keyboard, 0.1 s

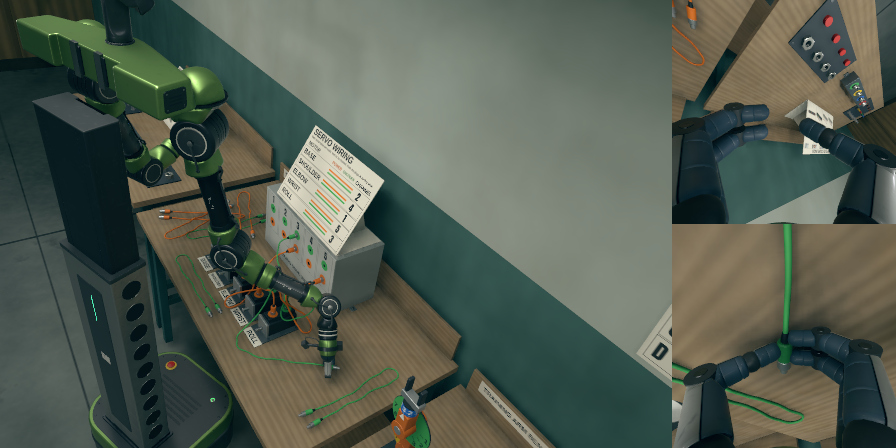R 131 1356 1052, 13 99 4, 2 -4 100, 6, tips 0 -11 126, 12 12 130, -12 12 130. L -503 1015 1953, -14 85 51, -93 -29 23, 30, tips 0 24 129, 12 -23 131, -12 -23 131. Base. Camera 1359, 7 59 81, 99 -11 0

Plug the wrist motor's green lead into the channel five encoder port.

R> r18 x6 thumb 0 -3 3 index 0 2 1 middle 0 2 2
